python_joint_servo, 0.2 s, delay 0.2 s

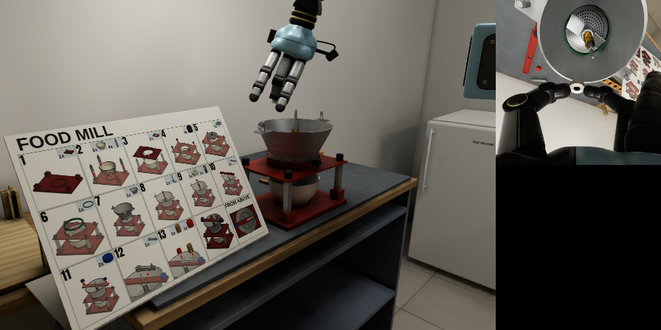R joints 44 28 30 135 -27 8 -96, 566 -110 281, 28 9 -96, -25 97 2, 20, tips 0 -25 158, 30 119 162, 0 18 160, -30 121 160. Torso joints 687. Base. Camera 175 722 393, 47 -83 -29, -87 -50 0
arm.servo_j([0.769, 0.492, 0.526, 2.349, -0.478, 0.135, -1.674])
arm.gripper.move(0.020)
arm.move_thumb(0.000, -0.025, 0.158)
arm.move_index(0.030, 0.119, 0.162)
arm.move_middle(0.000, 0.018, 0.160)
arm.move_ring(-0.030, 0.121, 0.160)
torso.move(0.687)
base.move(0.000, 0.000, 0.000)

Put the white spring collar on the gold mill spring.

arm.servo_j([0.834, 0.452, 0.571, 2.451, -0.496, 0.094, -1.708])
arm.gripper.move(0.005)
arm.move_thumb(0.000, -0.023, 0.157)
arm.move_middle(0.000, 0.014, 0.158)
arm.move_ring(-0.030, 0.122, 0.160)
